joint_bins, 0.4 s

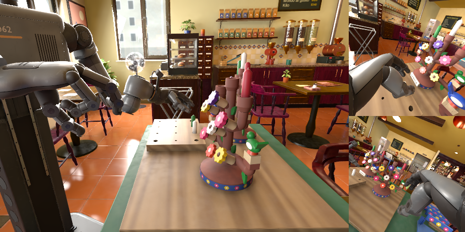R joints 11 70 -14 126 79 -31 5, 568 -181 267, 28 45 -84, 72 49 50, 60, tips 17 9 123, 27 85 125, 6 85 125, -13 40 67. L joints 7 22 -31 107 -41 -97 146, 561 280 159, 79 17 -59, 18 -98 -3, 38, tips 17 -19 123, 26 -74 125, 6 -74 125, -13 -40 67. Torso joints 712. Base. Camera 824 -409 369, -41 86 -31, 91 42 -2

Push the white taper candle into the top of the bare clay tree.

128 128 128 128 128 128 128 158 128 128 128 128 128 128 128 128 128 128 128 128 114 132 126 107 124 143 159 102 128 128 128 128 128 128 128 128 128 128 128 128 128 128 128 128
